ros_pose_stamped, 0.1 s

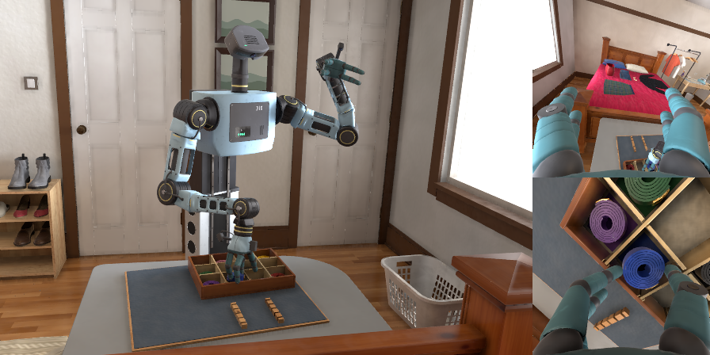R 379 -272 71, 8 -21 -97, -34 91 -23, 54, tips 18 -5 130, 19 64 131, -19 92 115, -19 -28 131. L 407 158 711, 80 -59 -13, -56 -80 21, 112, tips 19 66 131, 19 -66 131, -19 -66 131, -19 66 131. Base. Camera 1416 -1171 739, -69 68 -24, 69 72 4
right_pose: {position: {x: 0.3786, y: -0.2724, z: 0.0708}, orientation: {x: -0.175, y: 0.978, z: -0.112, w: 0.021}}
right_gripper: {position: 0.0537}
right_thumb: {thumb_x: 0.0183, thumb_y: -0.0055, thumb_z: 0.1298}
right_index: {index_x: 0.0186, index_y: 0.0645, index_z: 0.1308}
right_middle: {middle_x: -0.0186, middle_y: 0.0919, middle_z: 0.1150}
right_ring: {ring_x: -0.0186, ring_y: -0.0279, ring_z: 0.1310}
left_pose: {position: {x: 0.4073, y: 0.1577, z: 0.7109}, orientation: {x: 0.734, y: -0.158, z: 0.601, w: 0.275}}
left_gripper: {position: 0.1117}
left_thumb: {thumb_x: 0.0186, thumb_y: 0.0661, thumb_z: 0.1310}
left_index: {index_x: 0.0186, index_y: -0.0661, index_z: 0.1310}
left_middle: {middle_x: -0.0186, middle_y: -0.0661, middle_z: 0.1310}
left_ring: {ring_x: -0.0186, ring_y: 0.0661, ring_z: 0.1310}
base: {forward: 0.0000, left: 0.0000, turn_left: 0.000}

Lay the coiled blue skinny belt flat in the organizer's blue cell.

right_pose: {position: {x: 0.3786, y: -0.2727, z: 0.0554}, orientation: {x: -0.175, y: 0.978, z: -0.111, w: 0.022}}
right_gripper: {position: 0.0388}
right_thumb: {thumb_x: 0.0183, thumb_y: -0.0015, thumb_z: 0.1282}
right_index: {index_x: 0.0186, index_y: 0.0575, index_z: 0.1330}
right_middle: {middle_x: -0.0186, middle_y: 0.0917, middle_z: 0.1156}
right_ring: {ring_x: -0.0186, ring_y: -0.0283, ring_z: 0.1309}
left_pose: {position: {x: 0.4072, y: 0.1578, z: 0.7109}, orientation: {x: 0.733, y: -0.158, z: 0.601, w: 0.275}}
base: {forward: -0.0001, left: 0.0000, turn_left: 0.000}
